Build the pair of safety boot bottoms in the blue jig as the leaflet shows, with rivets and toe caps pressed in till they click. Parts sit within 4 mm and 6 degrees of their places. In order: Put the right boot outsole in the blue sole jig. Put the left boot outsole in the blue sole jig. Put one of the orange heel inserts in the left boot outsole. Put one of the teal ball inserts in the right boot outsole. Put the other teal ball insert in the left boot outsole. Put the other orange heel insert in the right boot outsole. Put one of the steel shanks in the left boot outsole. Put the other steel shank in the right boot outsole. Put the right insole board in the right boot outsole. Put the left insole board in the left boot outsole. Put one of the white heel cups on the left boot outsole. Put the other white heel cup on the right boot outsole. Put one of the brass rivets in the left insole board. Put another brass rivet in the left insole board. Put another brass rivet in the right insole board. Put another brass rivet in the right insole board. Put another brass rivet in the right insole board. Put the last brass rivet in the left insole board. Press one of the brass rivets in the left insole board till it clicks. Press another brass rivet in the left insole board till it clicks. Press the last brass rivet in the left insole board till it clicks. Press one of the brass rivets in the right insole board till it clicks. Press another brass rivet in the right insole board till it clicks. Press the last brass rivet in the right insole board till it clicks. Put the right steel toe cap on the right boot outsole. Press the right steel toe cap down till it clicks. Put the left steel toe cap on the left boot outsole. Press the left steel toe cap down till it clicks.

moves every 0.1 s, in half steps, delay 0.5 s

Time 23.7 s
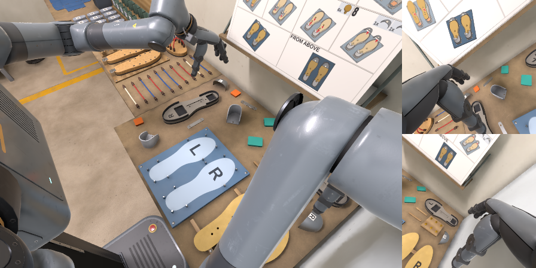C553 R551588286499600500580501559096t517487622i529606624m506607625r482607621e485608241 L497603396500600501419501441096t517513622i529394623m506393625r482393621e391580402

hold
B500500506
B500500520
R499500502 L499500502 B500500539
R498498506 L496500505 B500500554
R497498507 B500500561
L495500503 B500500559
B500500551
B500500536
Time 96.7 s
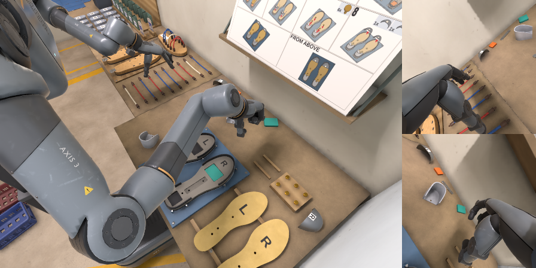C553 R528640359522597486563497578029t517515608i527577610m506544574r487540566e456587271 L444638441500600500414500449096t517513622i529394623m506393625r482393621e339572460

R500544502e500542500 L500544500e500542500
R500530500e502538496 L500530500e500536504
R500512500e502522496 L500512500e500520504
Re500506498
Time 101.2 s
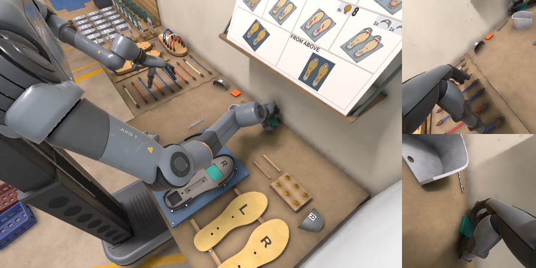C553 R559671388556583495523491597022t517520608i526572610m506544574r487540566e472604304 L444653441500600500414500449096t517513622i529394623m506393625r482393621e339587460

Rt500506499i499494499m500500497r500500497
Rm500500497r500500497
Rt501506499m500500497r500500497
R500498500i499493498m500500497r500500497
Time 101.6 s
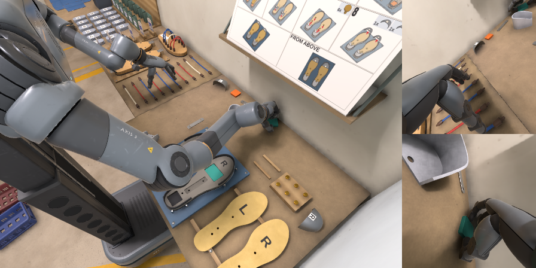C553 R559671388556583495523491597021t517520607i526571609m506544574r487540566e472604304 L444653441500600500414500449096t517513622i529394623m506393625r482393621e339587460

R498488498500502500500
R492476497m500500497r500501498
R469464488500510500500
R444458478500518500500
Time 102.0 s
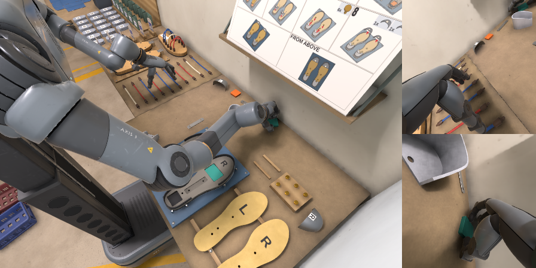C553 R559671388556583495523491597020t517520608i526571609m506544569r487540561e472604304 L444653441500600500414500449096t517513622i529394623m506393625r482393621e339587460

R427458470500524500500m500501498r500501499e447526452
R417460465500528500500
R412466462498532500500
R409470464498532500500
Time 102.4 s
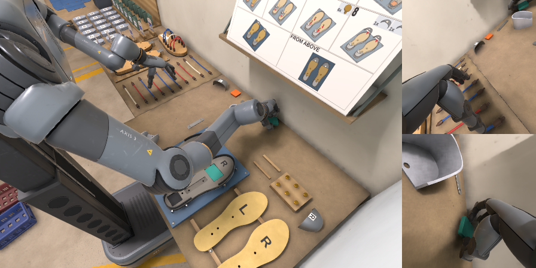C553 R557667388556583494525491596020t517521608i526571609m506544566r487541558e472604302 L444653441500600500414500449096t517513622i529394623m506393625r482393621e339587460

R409474464500532500500
R408480461500532500500
R408484461498532500500e431518486
R408488463498532502500
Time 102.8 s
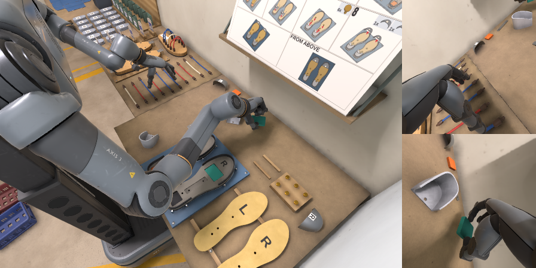C553 R543659382554583485539490591020t517520608i526570609m506545564r487542557e461609292 L444653441500600500414500449096t517513622i529394623m506393625r482393621e339587460

R408492463498532502500
R406498463498532500500
R406502463498532500500
R408508463498532502500
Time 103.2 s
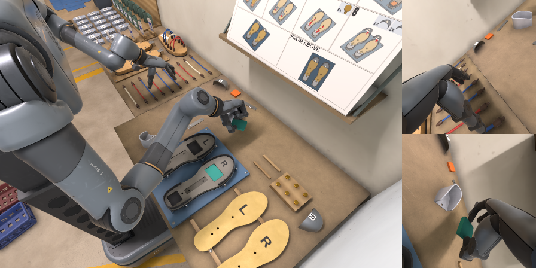C553 R520653372548583472562490578020t517520608i526570609m506545563r487542557e445615288 L444653441500600500414500449096t517513622i529394623m506393625r482393621e339587460

R415516466498528502500e442496496
R429526472498524500500e454494495
R458530483498514500500
R483530494500506502500
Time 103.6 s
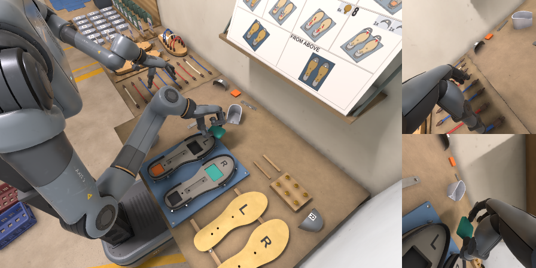C553 R500651364540583461579491561020t517520608i526570609m506545563r487542557e429617286 L444653441500600500414500449096t517513622i529394623m506393625r482393621e339587460

R496518502
hold
hold
hold
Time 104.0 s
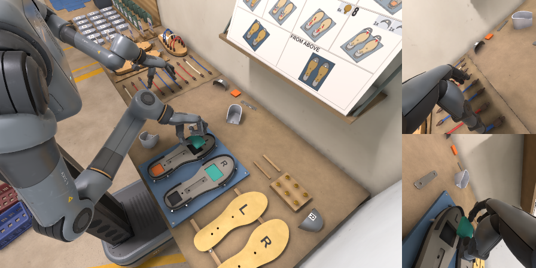C553 R484654357532583454588491546020t517520608i526570609m506545563r487542557e416617284 L444653441500600500414500449096t517513622i529394623m506393625r482393621e339587460

R500508498
R500516498
R500522500
R500524500
R500520500
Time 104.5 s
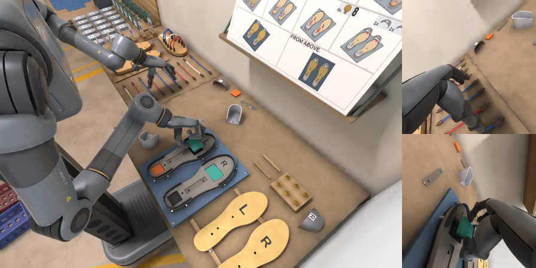C553 R482658356531583453589492544020t517520608i526570609m506545563r487542557e414616284 L444653441500600500414500449096t517513622i529394623m506393625r482393621e339587460

R500512500
R500506500
hold
hold
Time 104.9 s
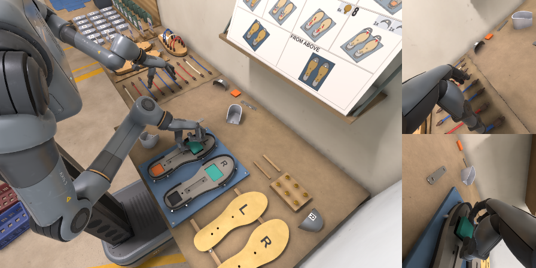C553 R482661356530583453589492544020t517520608i526570609m506545563r487542557e414616284 L444653441500600500414500449096t517513622i529394623m506393625r482393621e339587460

R500502498
hold
hold
R500504496
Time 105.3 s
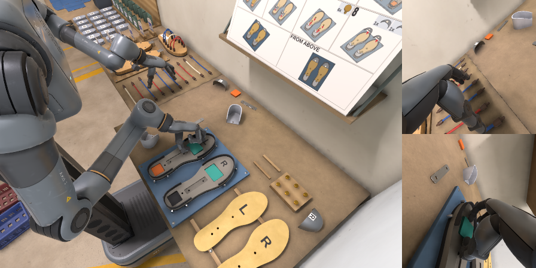C553 R482664356531583453589492544020t517520608i526570609m506545563r487542557e415617284 L444653441500600500414500449096t517513622i529394623m506393625r482393621e339587460

L500500500
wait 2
R502502500t501503499i500497500
Rt501500500i500499500
R500500498t500499500i500501500
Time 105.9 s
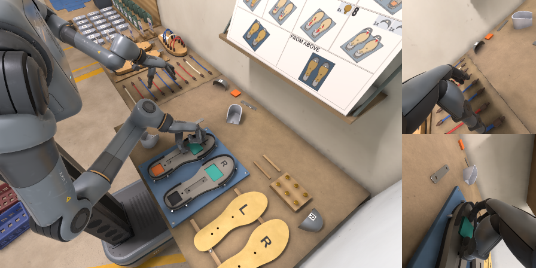C553 R482664356531583453589492544020t517520608i526570609m506545563r487542557e415616284 L444653441500600500414500449096t517513622i529394623m506393625r482393621e339587460

Rt500498500i500502500
Rt500497500i500503500
Rt500496500i500504500
Rt500494500i501507500m500499504r500499504
Ri501507500m500500506r500499505
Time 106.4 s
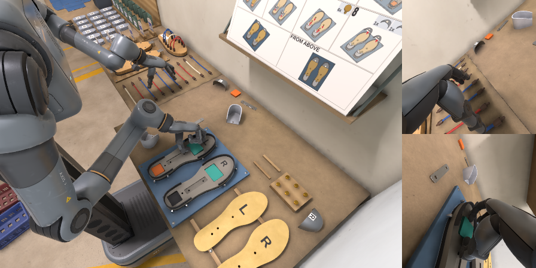C553 R482664356531583453589492544020t517520608i526570609m506545563r487542557e415616284 L444653441500600500414500449096t517513622i529394623m506393625r482393621e339587460

Ri500504500m500500506r500499505
Rt501498500i500501500m500500506r500499505
R500502500i500499500m500500505r500499505
Rm500500504
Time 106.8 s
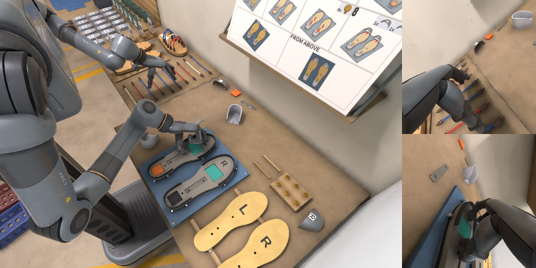C553 R482664356531583453589492544026t517517608i526574609m506545564r487542557e414616284 L444653441500600500414500449096t517513622i529394623m506393625r482393621e339587460

Ri500499500
Rt502499500
Rt502500500
R500500500
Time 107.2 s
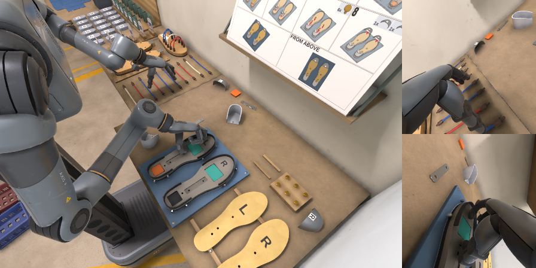C553 R482664356530583453589492544031t516513608i527579609m506544571r487540564e414616284 L444653441500600500414500449096t517513622i529394623m506393625r482393621e339587460

R500490500
R504476502500498500500
R513456513500494500500t500501500
R525446529500488500500m500500501
R543456551502480502500
R555474567502474502500t499501499e559514533
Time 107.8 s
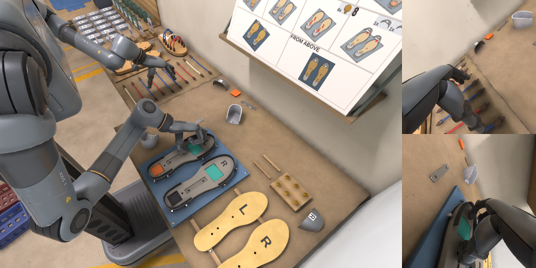C553 R482663356530583453589492544031t518513608i527578609m506544574r487540566e414616284 L444653441500600500414500449096t517513622i529394623m506393625r482393621e339587460

R560484573502472502500e565510533
R562490575504470502500t499500500e562506535
R560490575504468502500e562502535
R558492573504468502500e563498533
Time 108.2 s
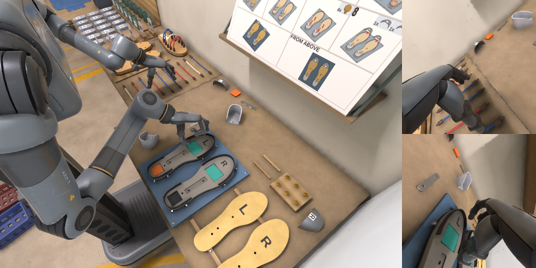C553 R486654361533583455586493550030t518514608i527578609m506544575r487540566e416617286 L444653441500600500414500449096t517513622i529394623m506393625r482393621e339587460

R556494575504466504500
R556498575504466504500
R550500572504466504500
R545502567504464504500
